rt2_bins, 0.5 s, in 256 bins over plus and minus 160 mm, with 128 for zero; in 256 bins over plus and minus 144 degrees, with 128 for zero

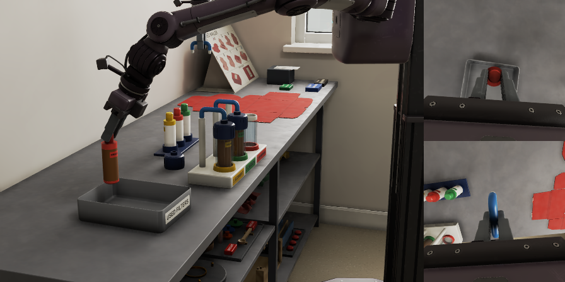R 539 -362 301, 0 0 -100, -30 -95 0, 11. L 700 395 193, 48 -14 -87, -27 -96 1, 21. Base. Camera 375 1831 582, 6 -96 -27, -100 -6 -1

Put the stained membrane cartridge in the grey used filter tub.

0 128 128 128 128 128 128 254 130 133 126 128 128 128 218 128 128 128
